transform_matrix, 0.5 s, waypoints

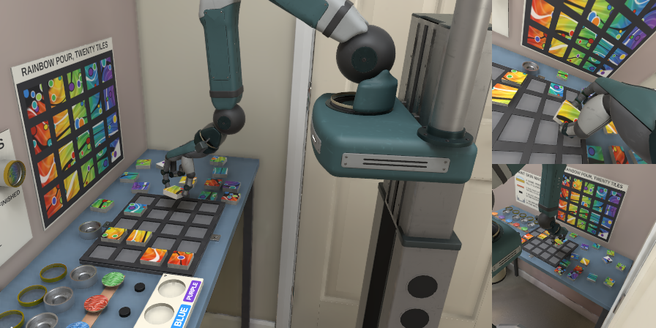R 477 -60 79, 14 18 -98, 89 -45 4, 26, tips 15 19 124, 15 74 125, 7 45 62. Base. Camera 227 899 593, 7 -91 -41, -100 -9 2
matrix: 0.436 0.890 0.135 0.477 0.873 -0.454 0.176 -0.060 0.218 0.041 -0.975 0.079; gripper: 0.026; thumb: 0.015 0.019 0.124; index: 0.015 0.074 0.125; middle: 0.007 0.045 0.062
base: 0.000 0.000 0.000

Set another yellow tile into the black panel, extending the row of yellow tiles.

matrix: 0.126 0.989 0.079 0.477 0.972 -0.139 0.190 0.065 0.199 0.053 -0.979 0.059; gripper: 0.010; thumb: 0.015 0.030 0.122; index: 0.016 0.063 0.123; middle: 0.007 0.045 0.063
